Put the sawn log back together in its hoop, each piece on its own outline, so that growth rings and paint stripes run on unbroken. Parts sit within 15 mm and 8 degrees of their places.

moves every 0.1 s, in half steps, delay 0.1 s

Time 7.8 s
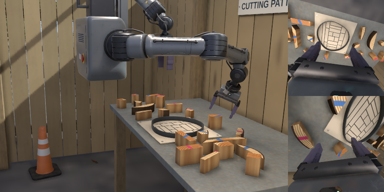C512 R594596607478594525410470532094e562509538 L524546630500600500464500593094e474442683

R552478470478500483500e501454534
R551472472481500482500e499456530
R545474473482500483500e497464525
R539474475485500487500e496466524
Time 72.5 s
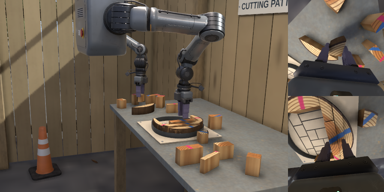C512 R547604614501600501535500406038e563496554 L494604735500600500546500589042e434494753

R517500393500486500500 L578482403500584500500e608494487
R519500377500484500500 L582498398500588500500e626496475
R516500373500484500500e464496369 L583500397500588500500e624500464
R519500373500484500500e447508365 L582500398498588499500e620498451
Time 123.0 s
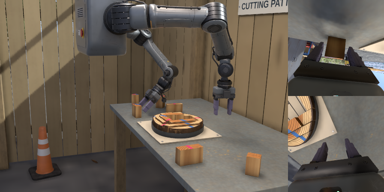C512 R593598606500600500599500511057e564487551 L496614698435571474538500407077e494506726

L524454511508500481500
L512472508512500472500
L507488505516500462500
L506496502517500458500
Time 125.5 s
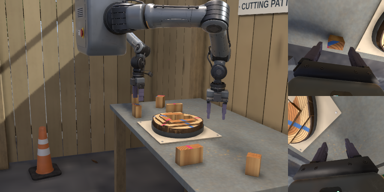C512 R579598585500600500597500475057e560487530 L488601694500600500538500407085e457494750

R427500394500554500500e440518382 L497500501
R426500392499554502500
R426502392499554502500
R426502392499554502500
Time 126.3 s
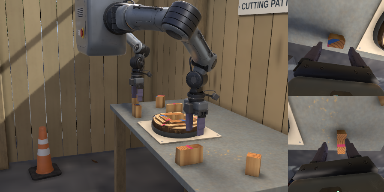C512 R546601537500600500546500411057e521493480 L488601694500600500538501407085e456496750

R478514468500516500500
R490504486500508500500
hold
hold
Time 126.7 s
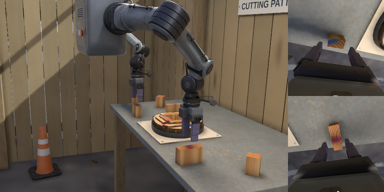C512 R543603533500600500538500408057e515493477 L488601694500600501538501407085e456496750

hold
hold
L500500500500504500472
L500500500500512500500
L500500500500528500500
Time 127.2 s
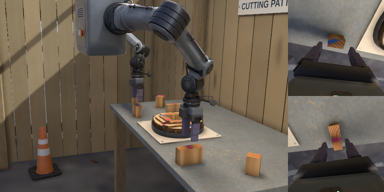C512 R543603533500600500538500408057e516493477 L488601694500600501536501407085e456496750

L500500500500546500500
L500500500500566500500
L500500500500582500500
L500500500499590502500e504492501
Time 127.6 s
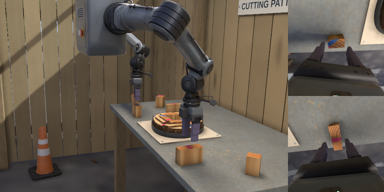C512 R543603533500600500538500408057e516493477 L488601694500600501503501400062e456496750

L500500500499594502500
L501500498500594500500e496506502
L498500499500590500500
L498500499500576500500
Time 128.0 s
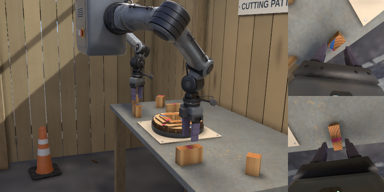C512 R543603533500600500538500408057e516493477 L488601694500600501431500428057e456496750

L502500501498560499500
L502500501498540499500
L500500500500522500500
hold
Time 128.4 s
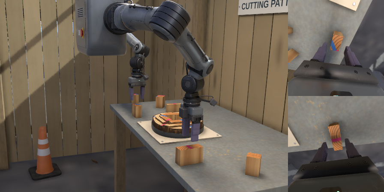C512 R543603533500600500538500408057e516493477 L488601694500600500408500460057e456496750

hold
hold
L500508500500502500500
L500518500
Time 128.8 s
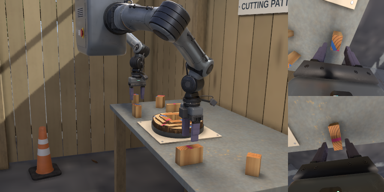C512 R543603533500600500538500408057e516493477 L488601694500600500407500462057e456496750

L498528499500502500500
L500532500
L501530498
L500528500
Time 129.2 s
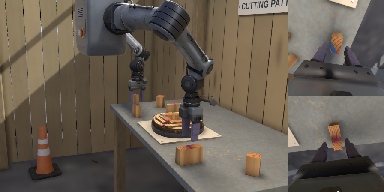C512 R543603533500600500538500408057e516493477 L488607694500600500407500464057e457499750

L500520500
L500512500
L500504500
hold
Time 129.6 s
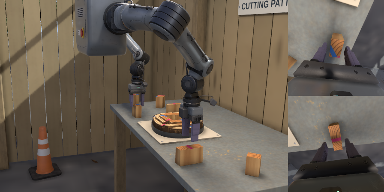C512 R543603533500600500538500408057e516493477 L488612694500600500407500463057e458502749

hold
L500500500499502502472
hold
L500500500500500500500
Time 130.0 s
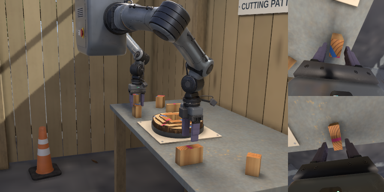C512 R543603533500600500538500408057e516493477 L488612694500600500407499464051e458501749

L500500500
hold
hold
L500494500
L501484498500498500492
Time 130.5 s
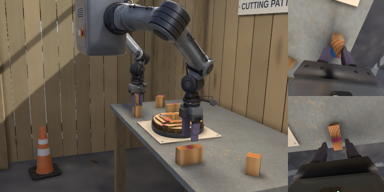C512 R543603533500600500538500408057e516493477 L488611694500600500407500464036e458501749

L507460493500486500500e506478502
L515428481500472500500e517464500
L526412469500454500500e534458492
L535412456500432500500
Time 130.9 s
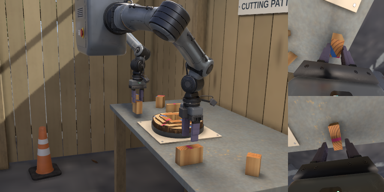C512 R543603533500600500538500408057e516493477 L490600691500600500413500450035e461495749

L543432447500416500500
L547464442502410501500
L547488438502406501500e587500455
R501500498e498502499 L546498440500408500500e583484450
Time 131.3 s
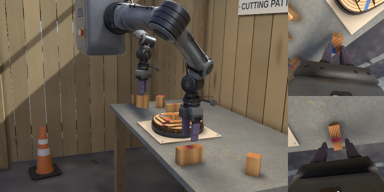C512 R543603533500600500538500408057e516492478 L500588679500600500460500408028e478491741

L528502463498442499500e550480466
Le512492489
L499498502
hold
